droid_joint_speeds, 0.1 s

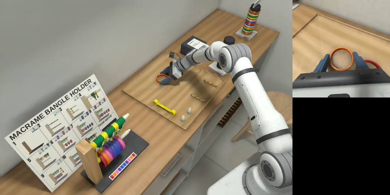R joints 18 66 68 -117 -48 -115, 795 -84 21, 43 56 -71, 79 -62 -1, 68. Torso joints 518. Base. Camera 15 547 1015, 54 -36 -76, -56 -83 0

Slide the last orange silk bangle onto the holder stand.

[0.00, -0.09, 0.02, -0.06, -0.03, 0.08, 0.47, 0.000, 0.000, 0.000, 0.00]
